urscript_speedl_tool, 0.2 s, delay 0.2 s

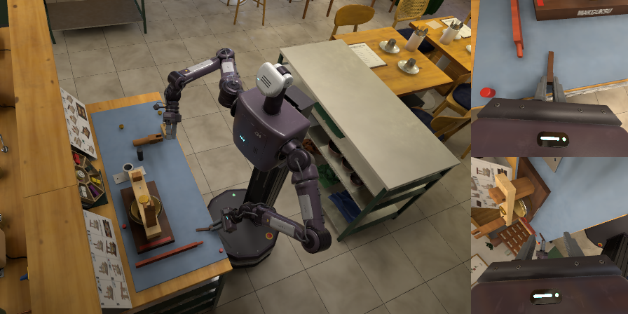R -152 1280 1076, 4 70 -72, 28 68 68, 56. L 87 1463 691, -70 71 -11, -16 0 99, 11. Base. Camera 1490, 11 79 61, 99 -13 0

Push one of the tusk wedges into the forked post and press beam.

speedl(in_tool([0.000, 0.000, 0.000, 0.00, 0.00, 0.00]), a=5) # right
rq_move(126) # right
speedl(in_tool([0.096, 0.002, -0.083, 0.02, 0.08, 0.08]), a=5) # left
rq_move(255) # left
set_base([0.000, 0.000, 0.00])
